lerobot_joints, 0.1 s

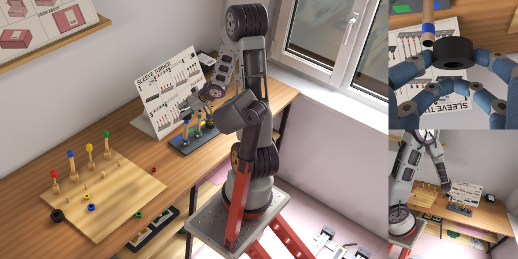R joints 34 24 137 -59 -23 -53, 704 -207 241, 59 0 -81, 11 99 8, 40, tips 18 -27 146, 18 29 146, -18 5 140, -18 -5 140. Torso joints 474. Base. Camera -217 962 1425, 45 -61 -65, -77 -64 6
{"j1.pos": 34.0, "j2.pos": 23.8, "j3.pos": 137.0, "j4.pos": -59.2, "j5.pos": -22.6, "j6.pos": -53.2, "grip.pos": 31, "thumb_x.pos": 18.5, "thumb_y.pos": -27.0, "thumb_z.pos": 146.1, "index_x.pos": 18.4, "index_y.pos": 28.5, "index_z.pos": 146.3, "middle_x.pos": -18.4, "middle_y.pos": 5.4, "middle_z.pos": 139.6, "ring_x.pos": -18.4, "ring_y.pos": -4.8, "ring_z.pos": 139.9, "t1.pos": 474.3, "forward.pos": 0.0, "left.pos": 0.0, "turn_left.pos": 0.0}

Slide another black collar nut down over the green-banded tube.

{"j1.pos": 40.0, "j2.pos": 25.9, "j3.pos": 134.1, "j4.pos": -57.6, "j5.pos": -26.8, "j6.pos": -62.0, "grip.pos": 20, "thumb_x.pos": 18.4, "thumb_y.pos": 5.9, "thumb_z.pos": 132.4, "index_x.pos": 18.4, "index_y.pos": -17.5, "index_z.pos": 123.4, "middle_x.pos": -18.4, "middle_y.pos": -13.1, "middle_z.pos": 128.1, "ring_x.pos": -18.4, "ring_y.pos": 13.8, "ring_z.pos": 129.4, "t1.pos": 474.2, "forward.pos": 0.0, "left.pos": -0.1, "turn_left.pos": 0.0}
